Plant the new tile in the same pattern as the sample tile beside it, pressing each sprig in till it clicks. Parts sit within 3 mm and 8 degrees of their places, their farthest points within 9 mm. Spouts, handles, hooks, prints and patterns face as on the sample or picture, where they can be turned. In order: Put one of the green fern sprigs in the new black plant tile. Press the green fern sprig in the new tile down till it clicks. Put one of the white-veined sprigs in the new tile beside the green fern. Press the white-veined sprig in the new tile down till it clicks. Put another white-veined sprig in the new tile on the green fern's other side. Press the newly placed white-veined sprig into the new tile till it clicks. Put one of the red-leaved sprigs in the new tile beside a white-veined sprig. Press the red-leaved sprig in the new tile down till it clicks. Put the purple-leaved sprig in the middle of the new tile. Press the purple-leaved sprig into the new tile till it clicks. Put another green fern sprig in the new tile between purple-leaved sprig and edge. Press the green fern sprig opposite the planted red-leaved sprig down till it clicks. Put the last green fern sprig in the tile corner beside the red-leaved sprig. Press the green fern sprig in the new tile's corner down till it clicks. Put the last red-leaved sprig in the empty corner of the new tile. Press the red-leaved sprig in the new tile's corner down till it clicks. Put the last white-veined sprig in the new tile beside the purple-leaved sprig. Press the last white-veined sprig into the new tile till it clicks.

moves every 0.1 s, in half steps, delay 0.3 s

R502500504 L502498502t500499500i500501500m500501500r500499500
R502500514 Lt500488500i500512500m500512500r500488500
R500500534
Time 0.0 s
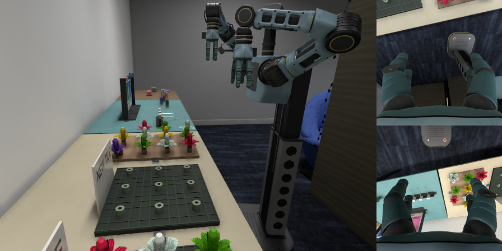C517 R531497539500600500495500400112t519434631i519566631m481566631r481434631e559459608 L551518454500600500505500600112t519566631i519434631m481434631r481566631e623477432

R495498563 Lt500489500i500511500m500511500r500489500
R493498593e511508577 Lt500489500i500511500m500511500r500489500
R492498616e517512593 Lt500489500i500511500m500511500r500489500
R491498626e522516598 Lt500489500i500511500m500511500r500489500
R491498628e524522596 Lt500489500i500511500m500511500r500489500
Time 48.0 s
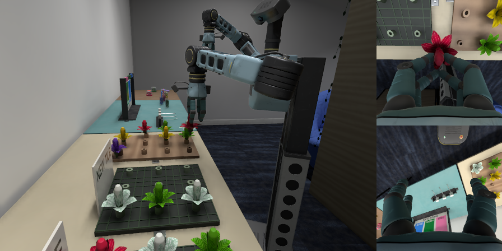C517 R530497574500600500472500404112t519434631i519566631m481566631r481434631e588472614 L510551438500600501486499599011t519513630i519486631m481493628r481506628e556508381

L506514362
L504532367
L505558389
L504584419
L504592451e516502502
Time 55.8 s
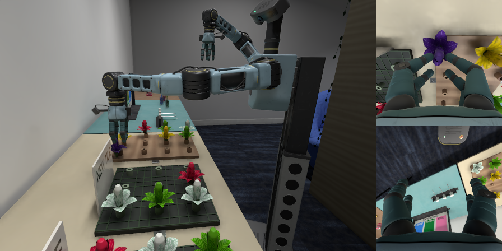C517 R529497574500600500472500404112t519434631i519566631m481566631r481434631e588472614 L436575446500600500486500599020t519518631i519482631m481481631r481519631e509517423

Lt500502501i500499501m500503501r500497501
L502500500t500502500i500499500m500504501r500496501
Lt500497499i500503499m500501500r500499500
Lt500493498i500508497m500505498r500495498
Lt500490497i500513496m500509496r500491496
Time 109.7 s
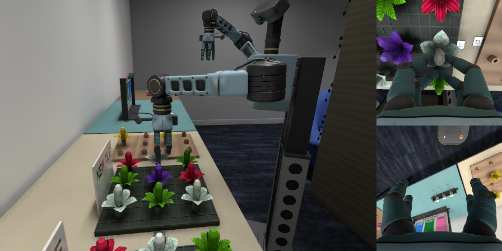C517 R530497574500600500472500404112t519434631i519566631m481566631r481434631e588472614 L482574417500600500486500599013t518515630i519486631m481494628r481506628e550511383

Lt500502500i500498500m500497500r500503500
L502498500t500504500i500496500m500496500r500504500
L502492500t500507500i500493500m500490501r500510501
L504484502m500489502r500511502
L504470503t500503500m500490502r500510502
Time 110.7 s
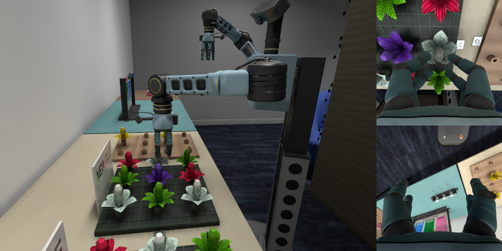C517 R530497574500600500472500404112t519434631i519566631m481566631r481434631e588472614 L482572417500600500486500599030t518523631i519477631m481479630r481521630e551511383

L499504524
L500514514
L503520506
L502522502m500499500
L504522502
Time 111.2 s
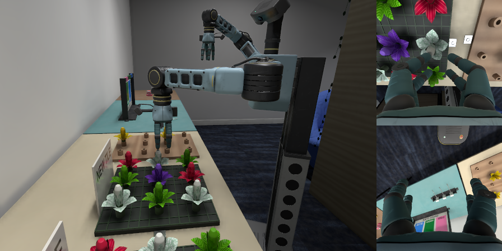C517 R529497574500600500472500404112t519434631i519566631m481566631r481434631e588472614 L481568422500600500486500599030t518523631i519477631m481478631r481522631e548511384

L502528502
L502530502i500500501
L502532500
hold
L502530500i500501503
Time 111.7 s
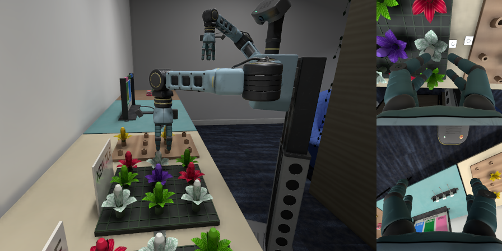C517 R530497575500600500472500404112t519434631i519566631m481566631r481434631e588471614 L481570422498600498485501599030t518523631i519477629m481477631r481522631e547511384

Li500501504
Li500500505
hold
Li500500505
L500524502i500500505
L500504502i500500505
L500474502t500508500i500491505m500492500r500509500
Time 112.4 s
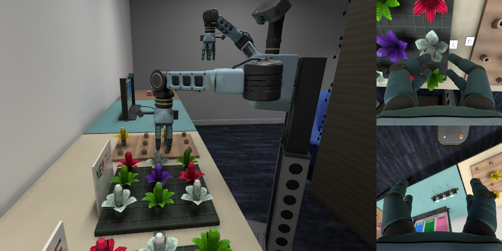C517 R531497575500600500472500404112t519434631i519566631m481566631r481434631e588472614 L481570422497600496485503599029t518523631i519478629m481477631r481522631e547511384

L496432500t500515500i500481503m500485500r500515500
L488392497i500479501r500514500
L473368495i500490498
L453370494i500499497
L433380492
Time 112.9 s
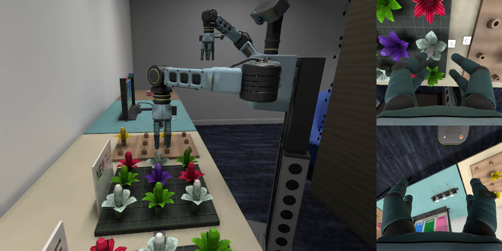C517 R529497574500600500472500404112t519434631i519566631m481566631r481434631e588472614 L480564422500600499486501599051t518533631i519466634m481468631r481532631e547511384

L422396491
L431416492
L449438494
L473462497
hold
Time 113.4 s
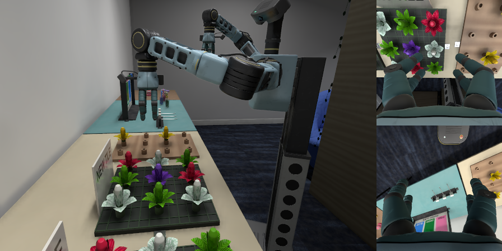C517 R529497574500600500472500404112t519434631i519566631m481566631r481434631e588472614 L469540421500600500486500599060t518538631i519462631m481463631r481537631e536509390

hold
hold
hold
hold
hold
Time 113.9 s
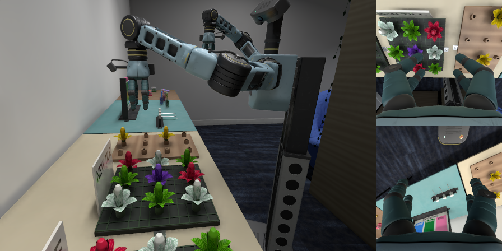C517 R530497574500600500472500404112t519434631i519566631m481566631r481434631e588472614 L464533420500600500486500599059t518538631i519462631m481463631r481538631e530508395

hold
L504498503
hold
hold
hold
hold
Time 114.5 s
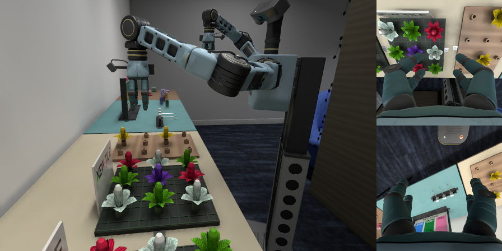C517 R530497574500600500472500404112t519434631i519566631m481566631r481434631e588472614 L463533420500600500486500599059t518538631i519462631m481463631r481538631e530508395

hold
hold
hold
hold
hold
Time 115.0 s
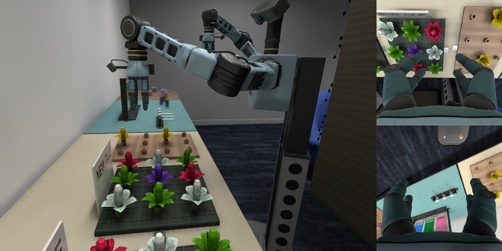C517 R529497574500600500472500404112t519434631i519566631m481566631r481434631e588472614 L463533420500600500486500599059t518538631i519462631m481463631r481538631e530508395

hold
hold
hold
hold
hold
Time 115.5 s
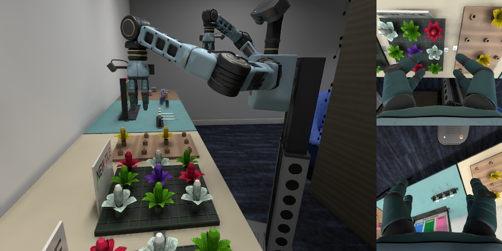C517 R530497574500600500472500404112t519434631i519566631m481566631r481434631e588472614 L463533420500600500486500599059t518538631i519462631m481463631r481538631e530508395

done
